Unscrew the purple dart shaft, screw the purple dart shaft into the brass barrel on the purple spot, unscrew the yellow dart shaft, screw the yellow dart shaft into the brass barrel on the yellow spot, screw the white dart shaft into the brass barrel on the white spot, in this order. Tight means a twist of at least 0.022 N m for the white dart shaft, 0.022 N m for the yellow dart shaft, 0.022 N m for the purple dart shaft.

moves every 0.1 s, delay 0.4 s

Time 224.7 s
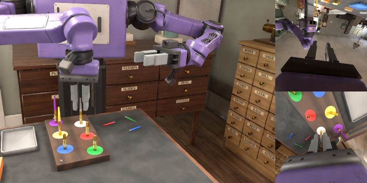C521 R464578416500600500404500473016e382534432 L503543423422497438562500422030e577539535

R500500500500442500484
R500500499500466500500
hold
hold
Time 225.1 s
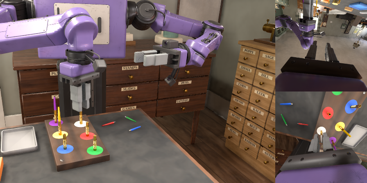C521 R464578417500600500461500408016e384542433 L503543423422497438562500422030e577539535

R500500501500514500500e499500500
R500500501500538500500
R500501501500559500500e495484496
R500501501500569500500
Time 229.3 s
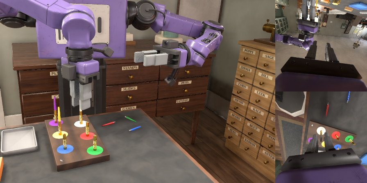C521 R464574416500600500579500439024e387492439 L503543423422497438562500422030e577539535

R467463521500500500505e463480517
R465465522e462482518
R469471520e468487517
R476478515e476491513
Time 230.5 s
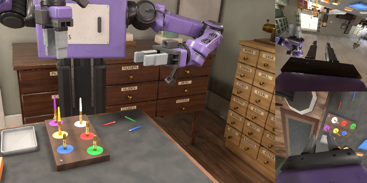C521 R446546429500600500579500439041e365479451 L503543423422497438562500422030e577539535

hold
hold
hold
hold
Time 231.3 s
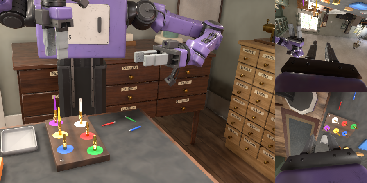C521 R446546429500600500579500439041e365479451 L503543423422497438562500422030e577539535

done
